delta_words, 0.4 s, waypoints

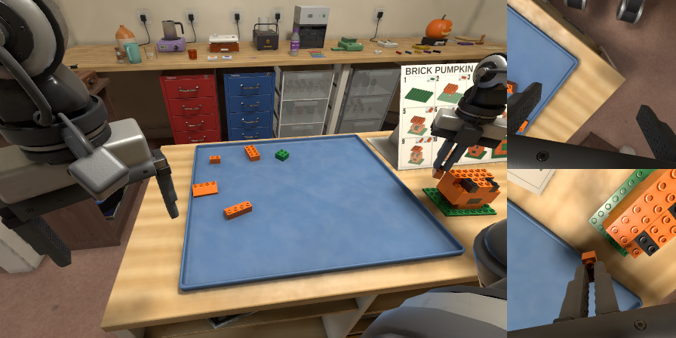R 444 329 430, 0 100 0, 87 0 -50, 8. L -158 227 172, 0 100 0, -84 0 -55, 110. Base. Camera 1225, 0 62 78, 100 0 0

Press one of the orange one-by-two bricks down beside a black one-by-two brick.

R right 39 up 23 near 25 ccw 26 close 8 L right 0 B500500500
